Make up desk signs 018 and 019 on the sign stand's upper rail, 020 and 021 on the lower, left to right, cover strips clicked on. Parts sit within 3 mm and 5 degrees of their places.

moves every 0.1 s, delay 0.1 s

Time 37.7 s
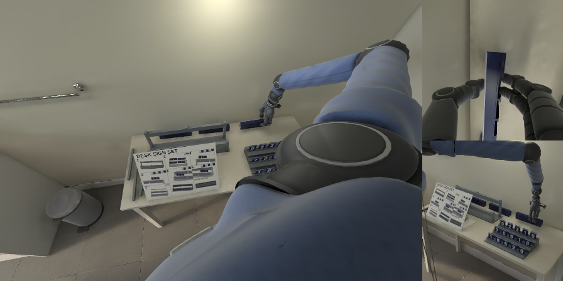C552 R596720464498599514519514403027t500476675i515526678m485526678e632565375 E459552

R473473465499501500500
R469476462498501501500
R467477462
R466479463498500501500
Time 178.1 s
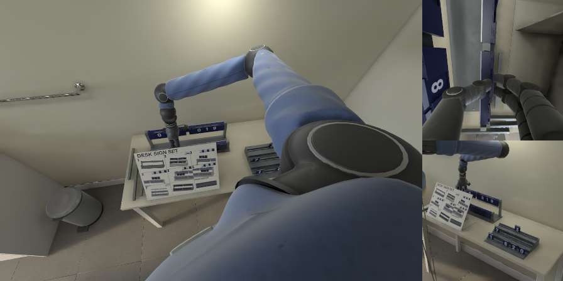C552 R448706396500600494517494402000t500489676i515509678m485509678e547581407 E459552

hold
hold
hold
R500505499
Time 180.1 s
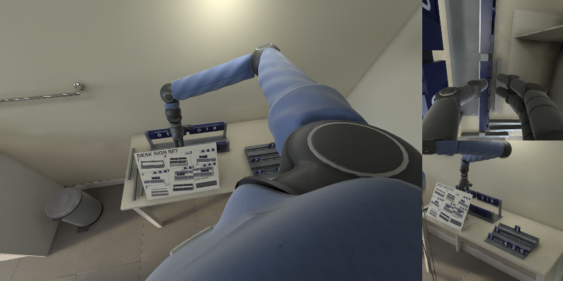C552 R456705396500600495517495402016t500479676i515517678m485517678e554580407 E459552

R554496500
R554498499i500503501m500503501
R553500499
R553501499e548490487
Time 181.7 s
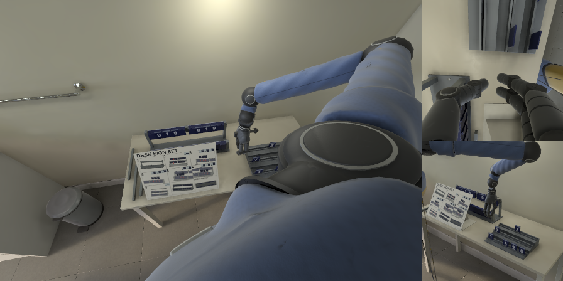C552 R545707391500600494517494402016t500480676i515518678m485518678e633562375 E459552

R553501489
R553501489500500499500
R553500489
R553500490e527484467
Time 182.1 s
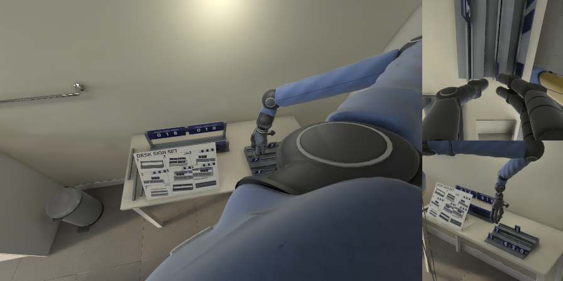C552 R570707386501600493518493402016t500480676i515518678m485518678e646555362 E459552

R553501489e525487467
R552501490
R553501490
R554502490
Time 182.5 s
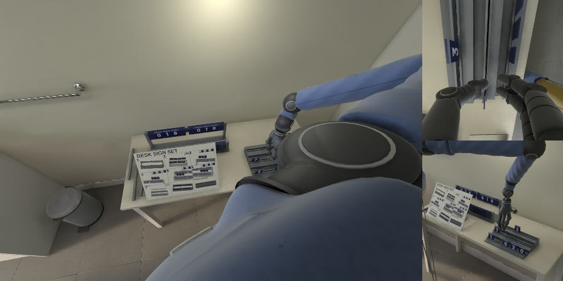C552 R593709383501600493518493402016t500480676i515518678m485518678e657548348 E459552

R553502490
R553503491e513488475
R551505492e509492481
R550508494e507493485
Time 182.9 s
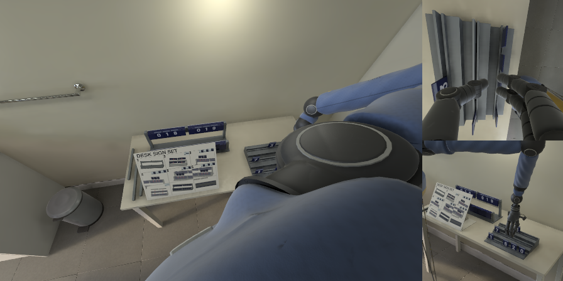C552 R616710379501600493517493402016t500480676i515518678m485518678e663541336 E459552

R548511495e503495493
R544512497e500499499
R533511498e499502502
R521508499e499504503
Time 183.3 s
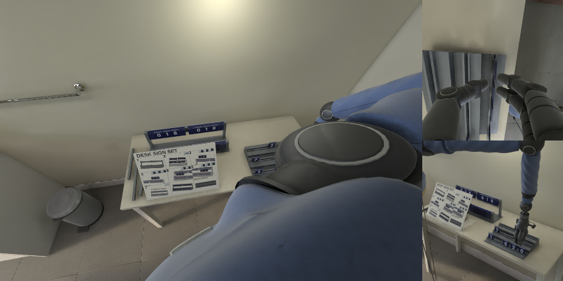C552 R636715378501600493517493402016t500480676i515518678m485518678e665537331 E459552

R510503499e498504505
R502500499e498503505
Re499504503
hold
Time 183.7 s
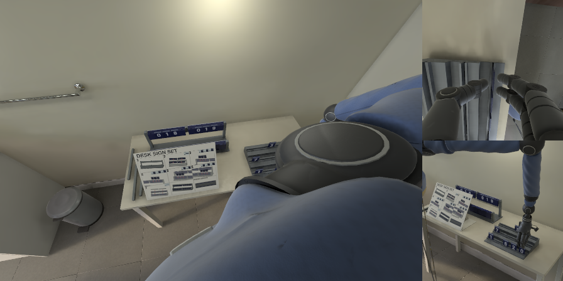C552 R640717378501600493518493402016t500480676i515518678m485518678e665538331 E459552

hold
R499506498
R499513497t500503500i500496500m500497500
R499515498t500504500m500496500
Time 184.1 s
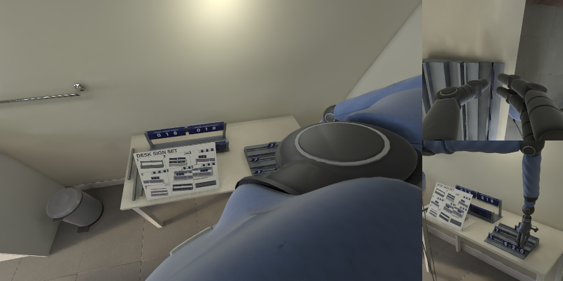C552 R640719377501600493518493402016t500480676i515518678m485518678e665539332 E459552

R499513499i500495500
R499508499t500504500i500495500m500496500
Rt500504500i500495500m500496500
Rt500504500i500495500m500496500
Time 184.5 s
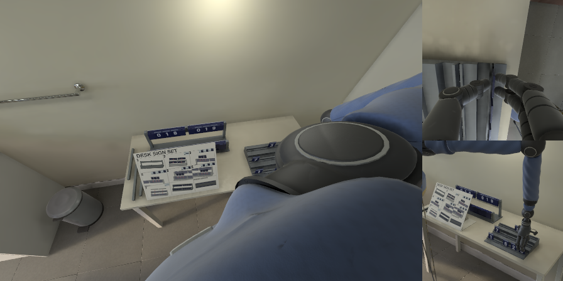C552 R640724377501600493518493402006t500485676i515513678m485514678e663541336 E459552

Rt500504500i500495500m500496500
Rt500499500i500500499m500496500
Ri500500499m500495500
R499498499t500512495i500490496m500492497
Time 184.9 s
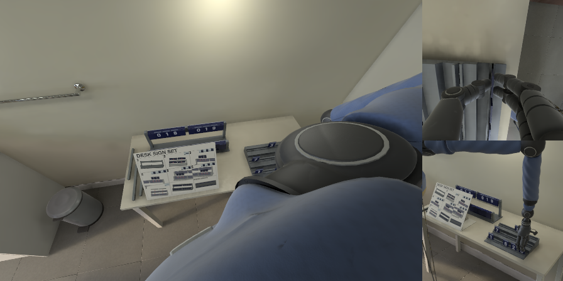C552 R640724377501600493518493402002t500486677i515511678m485510678e663541336 E459552

R499492499t500526487i500480491m500484491
R500486499t500534480i500473487m500476487
R500482499m500476487
R499481499i500474486e504496491
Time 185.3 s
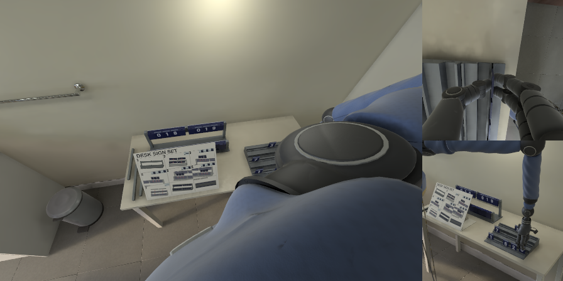C552 R640721377501600493517493402000t500489676i515509677m485509677e664540334 E459552

R497476503e504495490
R494473507e504494490
R482474513e499499501
R468479520e496505510
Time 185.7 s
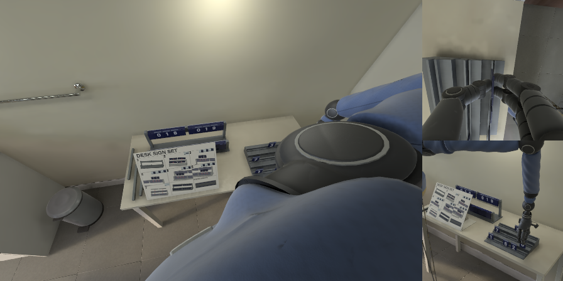C552 R638711379501600494517494402000t500489675i515509677m485509677e666536328 E459552

R455485520e493512518
R448489516e489514525
R445492512e487515528
R444494509e485517530
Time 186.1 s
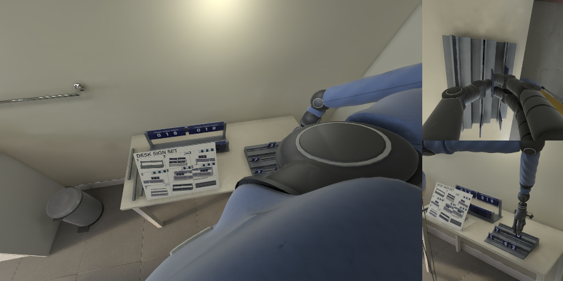C552 R619705387501600493517493402000t500489675i515509677m485509677e664538333 E459552

R444495509e486518528
R444495507
R444495506
R444496505499500500500
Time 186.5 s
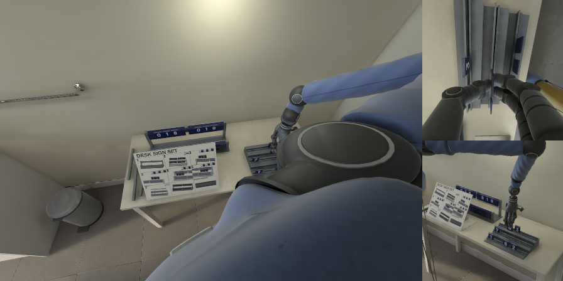C552 R595703390501600494517493402000t500489675i515509677m485509677e659545344 E459552

R443497505
R443497504
R444496503
R444496503
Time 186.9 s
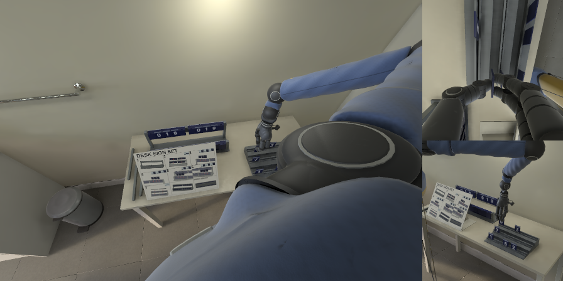C552 R571703393501600493517493402000t500489675i515509677m485509677e649552358 E459552

R444497502
R445498502
R445498502
R445498502e464514531
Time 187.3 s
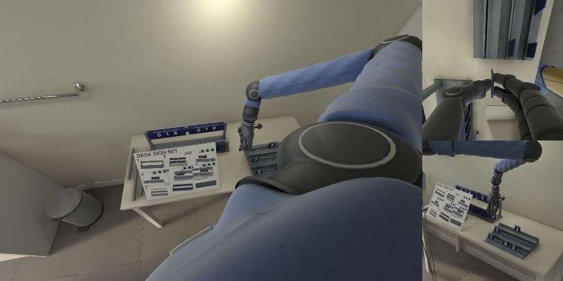C552 R547702394501600493517493402000t500489675i515509677m485509677e636560372 E459552

R445499502t500530482i500473486m500476487
R444499503
R445500501
R444499501500500501500
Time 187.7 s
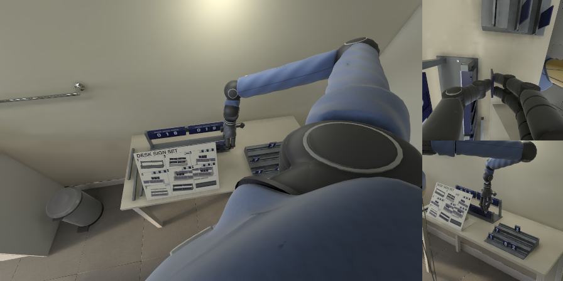C552 R523702396501600493517493402000t500489675i515509677m485509677e619567385 E459552

R444498501
R444498502
R446499504
R451500505e456508517
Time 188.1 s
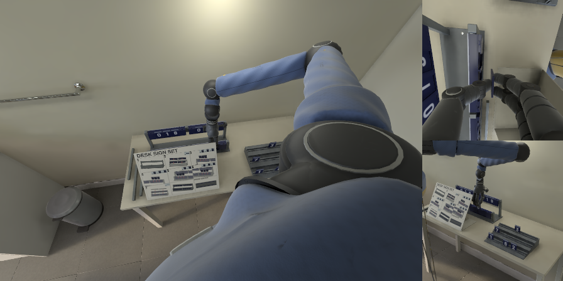C552 R499703397501600492518492402000t500489675i515509677m485509677e599573395 E459552

R462499505
R475499504
R489499501
R497498499
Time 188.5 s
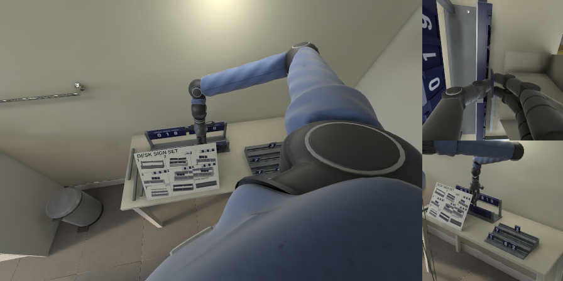C552 R486704400501600492518492402000t500489675i515509677m485509677e584576401 E459552

hold
hold
R500499501501501500500
R499498504
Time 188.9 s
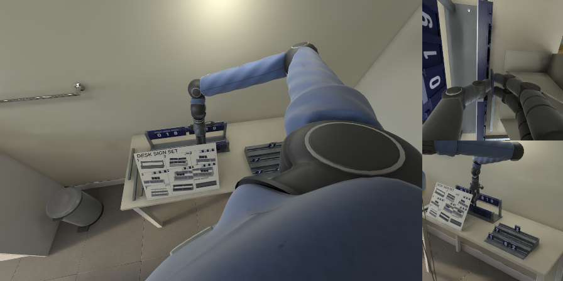C552 R485703400500600493517493402000t500489675i515509677m485509677e583576401 E459552

R499499505501501499500
R500500504
R500502502
R500502500
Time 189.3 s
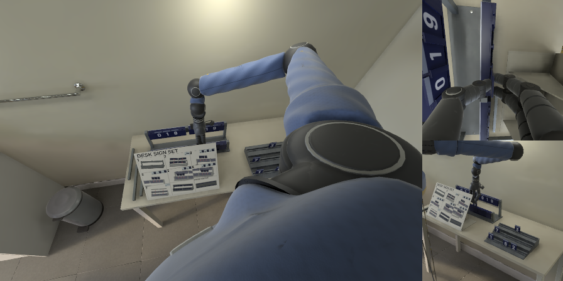C552 R485704402501600494516494402000t500489675i515509677m485509677e583576401 E459552

R500502498
R500502498
R500502498
R500502498
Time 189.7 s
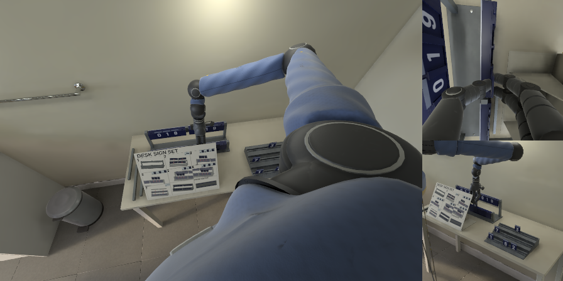C552 R485706402501600494516494402000t500489675i515509677m485509677e582577401 E459552

R500501499
hold
hold
hold
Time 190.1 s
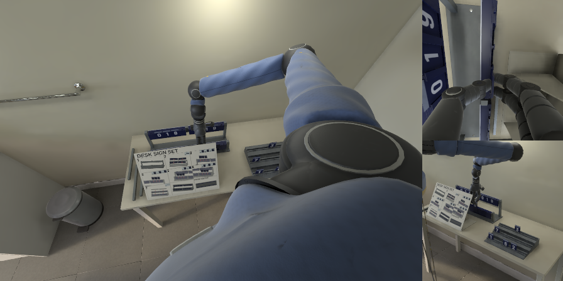C552 R485706402501600494516494402000t500489675i515509677m485509677e582578401 E459552

R500506498
R500513498t500523488i500479490m500481491
R500515499t500508496i500493497m500493497
R500512499t500499500i500501500m500501500
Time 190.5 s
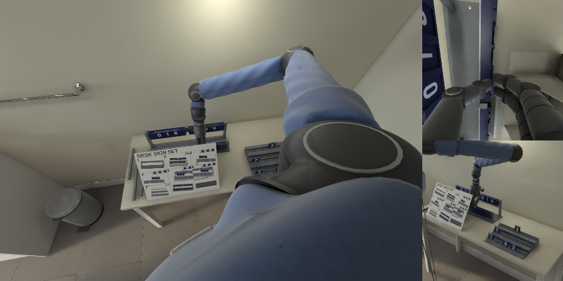C552 R485710402501600494516494402000t500489676i515509678m485509677e581579401 E459552

R500507498t500498500i500502500m500502500
Rt500497500i500503500m500503500
Rt500496500i500504500m500504500
Rt500493500i500507500m500507500
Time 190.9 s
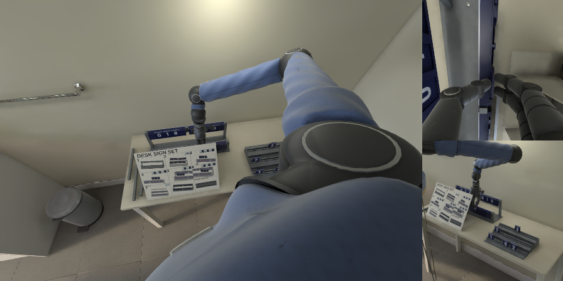C552 R485713402501600494516494402004t500485676i515511678m485512678e581581401 E459552

Rt500495500
hold
hold
Ri500501500
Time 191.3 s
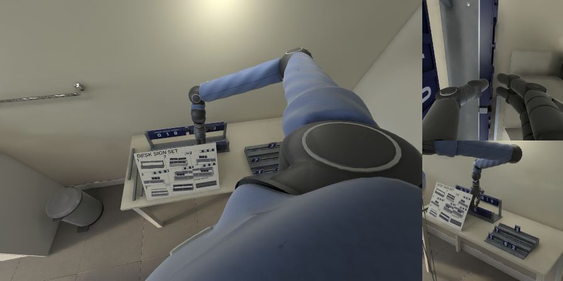C552 R485713402501600494516494402016t500480676i515518678m485518678e581581401 E459552

R500494499t500500501
R501485499
R508479497
R522479494e523486495
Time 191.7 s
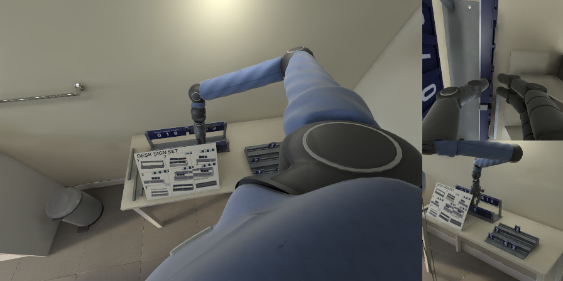C552 R485709402501600494516494402016t500480677i515518678m485518678e582580401 E459552

R536483492
R547489490
R553494488
R555497487
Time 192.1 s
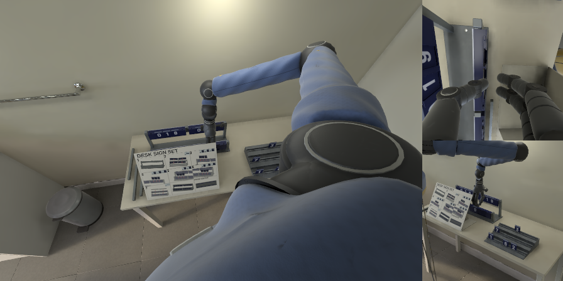C552 R502704399501600494516494401016t500480677i515518678m485518678e596574397 E459552

R554499487
R554501486
R554501486
R554501486
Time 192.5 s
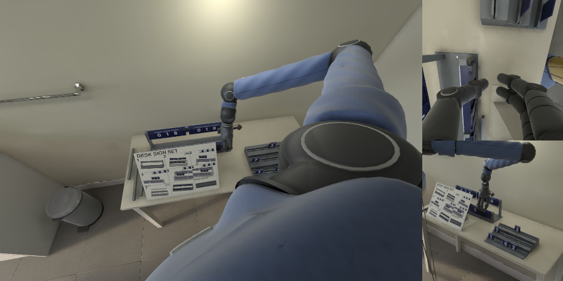C552 R525704394501600494516494401016t500480677i515518678m485518678e616569387 E459552

R555502485
R555502486500499500500
R554502486
R554502486
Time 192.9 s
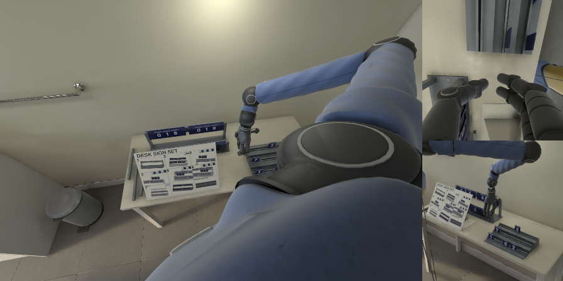C552 R549705388501600494517494402016t500480677i515518678m485518678e634562374 E459552

R554502486
R555502485499500500500
R554502486e529481466
R554503487e528483464
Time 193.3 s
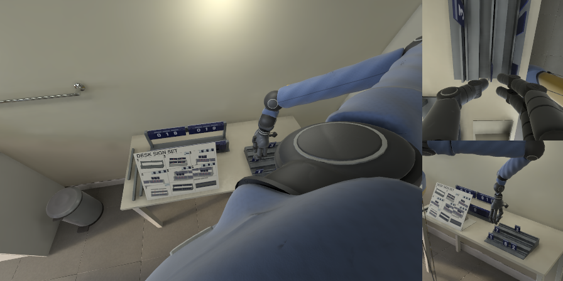C552 R572707383501600493517493402016t500480677i515518678m485518678e647553360 E459552

R554504487
R555504487
R554506487
R552507489500499500500
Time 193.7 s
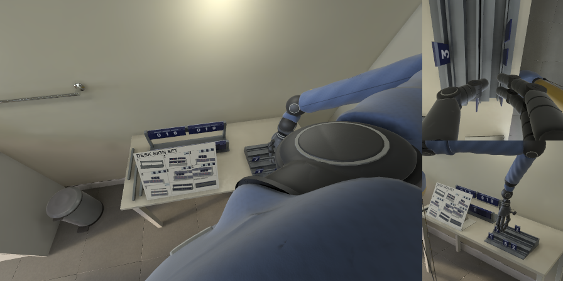C552 R595709378501600493517493402016t500480677i515518678m485518678e657545346 E459552

R551510490e511489480
R548513492
R542514495
R531512497
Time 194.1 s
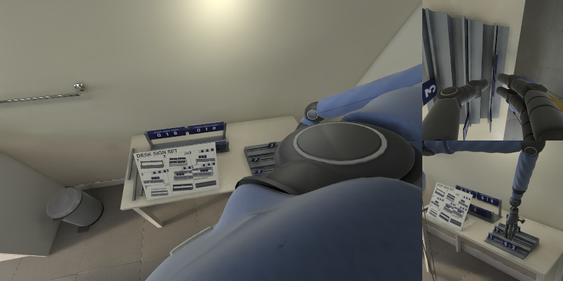C552 R617714375501600492518492402016t500480677i515518678m485518678e662540338 E459552

R518507497
R507502498
R501499499
hold
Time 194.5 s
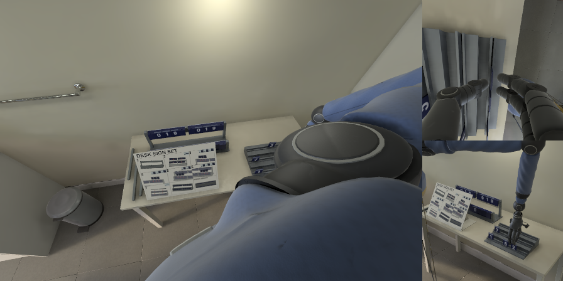C552 R624717374501600493518492402016t500480677i515518678m485518678e662539337 E459552

hold
R499506500
R499513500t500505500i500496500m500497500
R499516500i500495500m500496500
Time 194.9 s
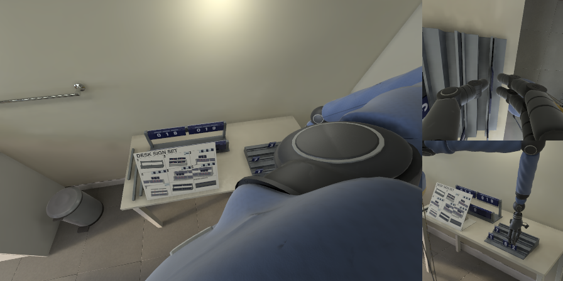C552 R623719374501600493518493402016t500480677i515518678m485518678e662539338 E459552

R499513500t500506500m500496500
R500507499t500506500i500495500m500496500
Rt500506500i500495500m500496500
Rt500506500i500495500m500496500
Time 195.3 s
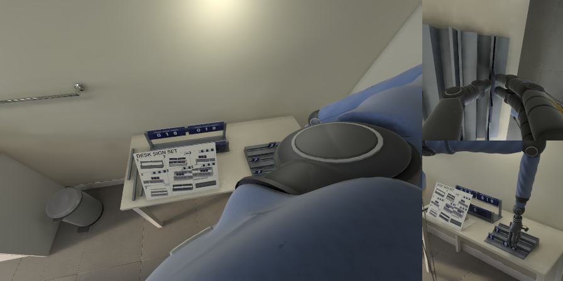C552 R624724374501600492518492402004t500487677i515513678m485514678e660542342 E459552

Rt500501500i500499500m500496500
Rt500507497i500495498m500496499
Rt500520490i500485493m500486494
R499498499t500531481i500476487m500478488
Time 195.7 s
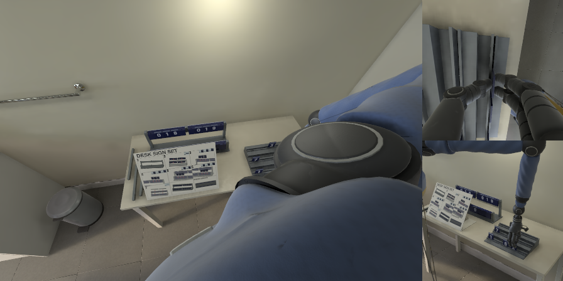C552 R624724374501600493518493402000t500489677i515512678m485512678e660542342 E459552

R499493499t500533479i500473486m500475487e504501494
R500486499t500533479i500473486m500474487e505498491
R500483499t500532480
R500481499
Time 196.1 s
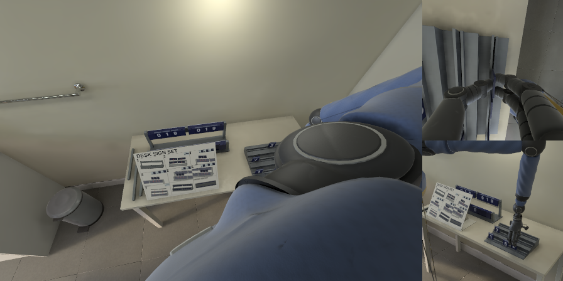C552 R623721374501600493518493402000t500491676i515511678m485511677e661542340 E459552

R498476502i500473486
R495472506
R484474514
R472479522e497506508
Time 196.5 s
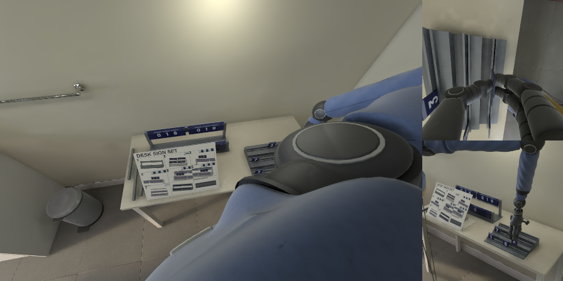C552 R622711376501600493518493402000t500491676i515511678m485511677e664537334 E459552

R461484525e492514518
R453488523e488516525
R448492519e485519529
R447493516e484521529
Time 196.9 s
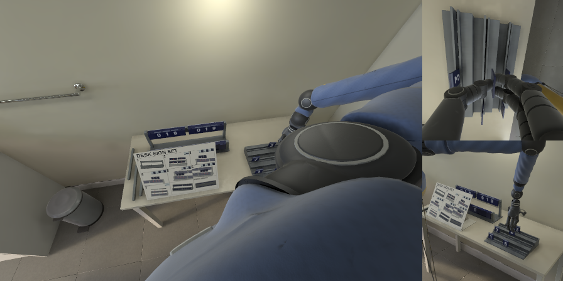C552 R605705386501600493518493402000t500491676i515511678m485511677e661540340 E459552

R446494514e481519532
R446494512e479518532
R445495509
R446496506
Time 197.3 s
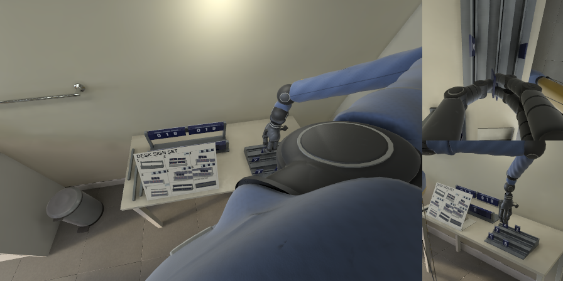C552 R582703392501600493518493402000t500491676i515511678m485511677e654549352 E459552

R445495505
R445496503
R445496503
R446497502
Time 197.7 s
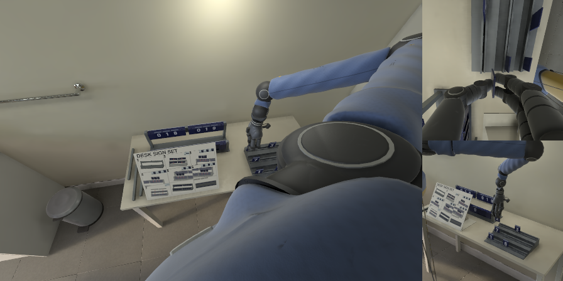C552 R561702395501600493518493402000t500491676i515511678m485511677e643556365 E459552

R445497502
R445498503
R445498504
R445498503e461515528
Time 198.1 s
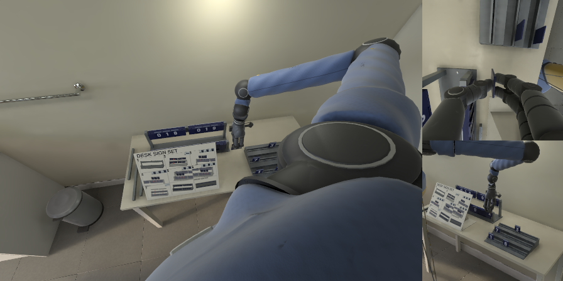C552 R535702396501600493518493402000t500491676i515511678m485511677e628565378 E459552

R445498504500501501500e458512527
R446499505
R448500507
R452500508
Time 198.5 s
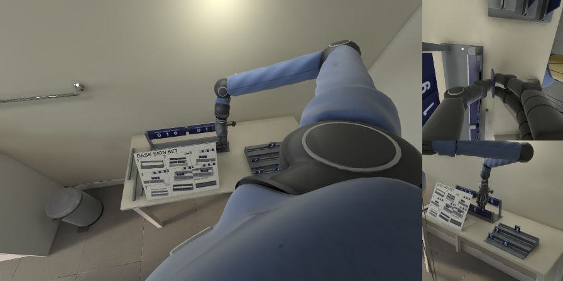C552 R512702399501600492517492402000t500491676i515511678m485511677e610571390 E459552

R463500507501500500500
R476500504
R489499501
R497498499
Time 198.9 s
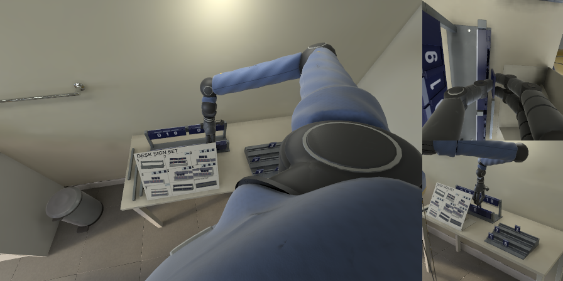C552 R498703402501600493517493402000t500491676i515511678m485511677e596575396 E459552

hold
hold
R499499502
R499500505499501500500
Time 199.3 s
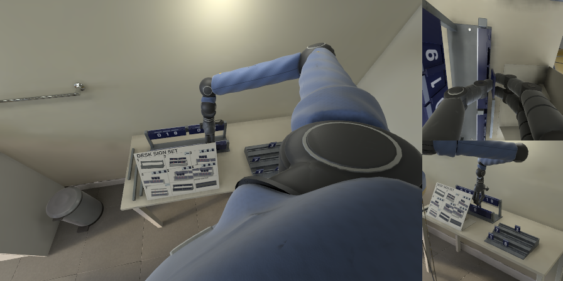C552 R498703402501600493517493402000t500491676i515511678m485511677e595575397 E459552

R499501506
R499502504
R500502502
R500502500t500531481m500474486
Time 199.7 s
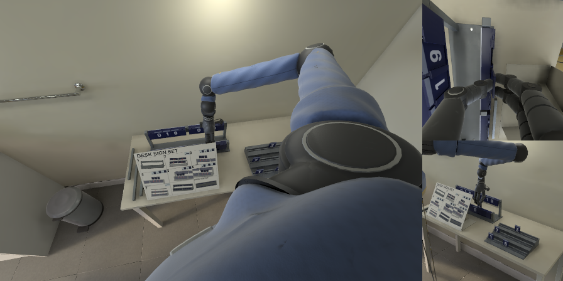C552 R498704404501600492516492402000t500491676i515511678m485511677e595576397 E459552

R500502499
R500502499
R500502499
R499502498
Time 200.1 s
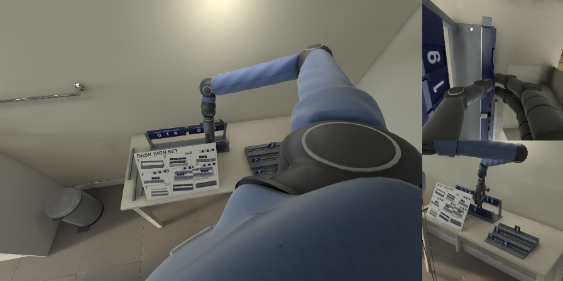C552 R498706405501600492516492402000t500491676i515511678m485511677e594576397 E459552

R500501498
hold
hold
hold
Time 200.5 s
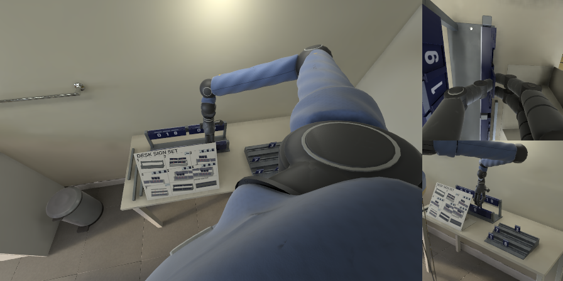C552 R498706405501600492516492402000t500491676i515511678m485511677e594577397 E459552

hold
R499505499
R499512499t500524486i500479490m500480490
R500515498t500509496i500493497m500493497e496504501
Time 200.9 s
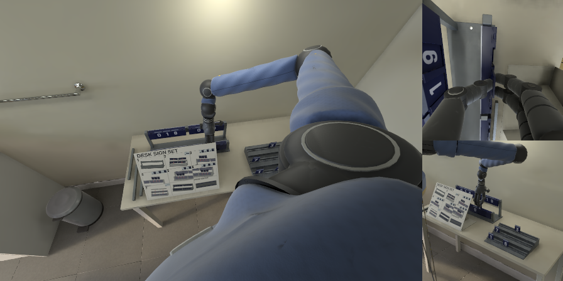C552 R497708405501600492516492402000t500491676i515511678m485511677e594577397 E459552

R500513498t500499500i500501500m500501500
R500507499t500498500i500502500m500502500
Rt500497500i500503500m500503500
Rt500496500i500504500m500503500
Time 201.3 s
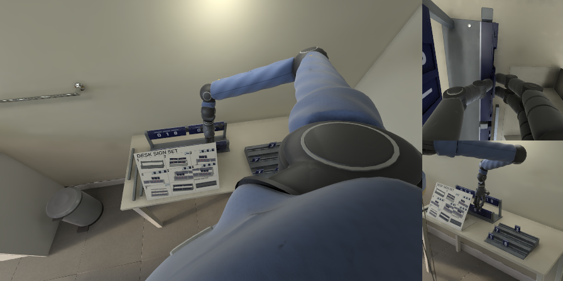C552 R498713405501600492516492402002t500489676i515513678m485514678e592579397 E459552

Rt500490500i500507500m500507500
Rt500489500i500504500m500505500
Rt500489500m500502500
R500497498t500492501
